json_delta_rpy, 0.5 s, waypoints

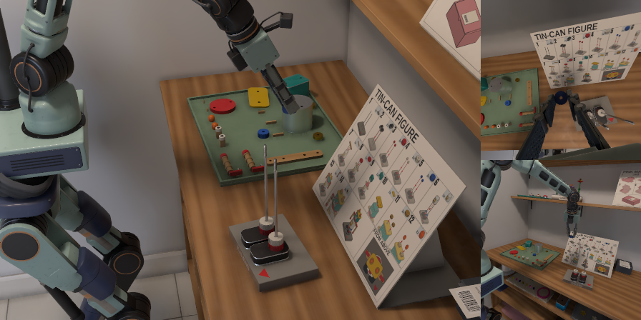R 533 -263 304, 46 7 -89, 16 -99 0, 28. Base. Camera 222 -1551 1012, 14 83 -54, 98 -18 -4

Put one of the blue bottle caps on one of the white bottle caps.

{"arm": {"position": {"x": -74.2, "y": -96.3, "z": -0.2}, "rotation": {"roll": 0.1, "pitch": 0.6, "yaw": -1.2}, "grip": 0.00}, "base": {"forward": -0.1, "left": 0.1, "turn_left": 0.0}}
